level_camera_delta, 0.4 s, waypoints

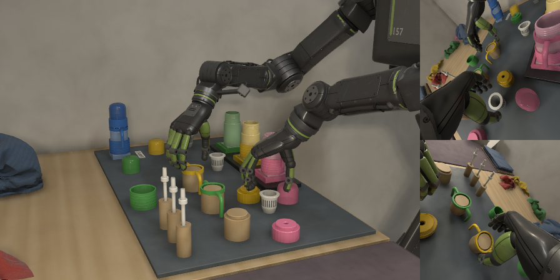R -42 385 1143, 0 100 1, -63 0 -78, 69, tips 15 4 124, 21 89 126, 4 89 126, -12 89 122, -27 91 109. L 128 397 1012, 0 100 1, 95 0 -32, 59, tips 15 -10 124, 21 -84 125, 4 -84 125, -12 -85 122, -27 -87 109. Base. Camera 470, 0 28 96, 100 1 0

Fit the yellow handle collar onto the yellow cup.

R498514501500500500489t500506500i500495500m500494500r500496500l500495500 L500500500500500500501t500500500i500500500m500500500r500500500l500501500 B500500500
